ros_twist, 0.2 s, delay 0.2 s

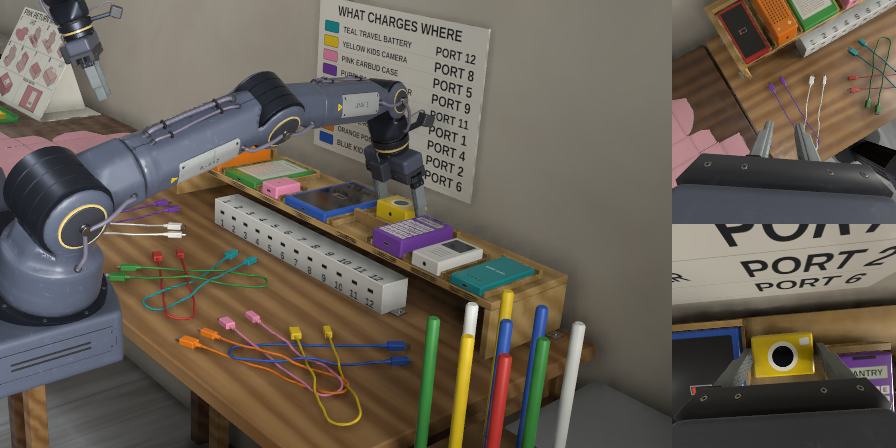R 763 -137 129, 31 0 -95, -1 -100 0, 90. L 450 438 261, 28 -20 -94, -58 -81 0, 30. Base. Camera -403 -1260 696, 62 70 -35, 76 -65 5

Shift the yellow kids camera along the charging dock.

right_twist: {linear: {x: 0.000, y: 0.000, z: 0.000}, angular: {x: 0.02, y: 0.00, z: 0.00}}
right_gripper: {position: 0.052}
left_twist: {linear: {x: 0.000, y: 0.000, z: 0.000}, angular: {x: 0.00, y: 0.00, z: 0.00}}
left_gripper: {position: 0.030}
cmd_vel: {linear: {x: 0.000, y: 0.000}, angular: {z: 0.00}}
